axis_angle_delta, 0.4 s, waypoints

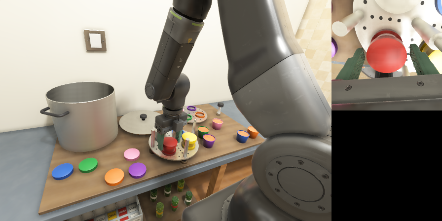R 414 21 77, 0 0 -100, 17 -99 0, 72. Base. Camera 9 272 451, 78 -43 -45, -46 -89 7

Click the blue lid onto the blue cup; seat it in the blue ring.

position: 0.1 0.6 4.1; rotation: -0.01 0.06 -1.00 1.0
